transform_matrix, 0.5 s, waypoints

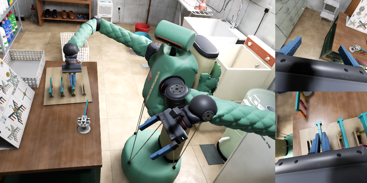R 636 -9 934, -5 64 -77, 100 7 0, 7. L 361 643 1193, 78 7 -62, 11 -99 2, 110. Base. Camera 560 1081 1770, -23 -75 -62, -97 19 13
right matrix: -0.055 0.997 -0.047 0.636 0.766 0.073 0.638 -0.009 0.640 -0.001 -0.768 0.934; gripper: 0.007
left matrix: 0.614 0.107 0.782 0.361 0.079 -0.994 0.074 0.643 0.785 0.017 -0.619 1.193; gripper: 0.110
base: 0.000 0.000 0.000

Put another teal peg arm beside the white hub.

right matrix: -0.166 0.976 -0.141 0.635 0.751 0.218 0.623 0.022 0.639 -0.002 -0.769 1.034; gripper: 0.000
left matrix: 0.613 0.107 0.782 0.361 0.080 -0.994 0.074 0.643 0.786 0.017 -0.618 1.193
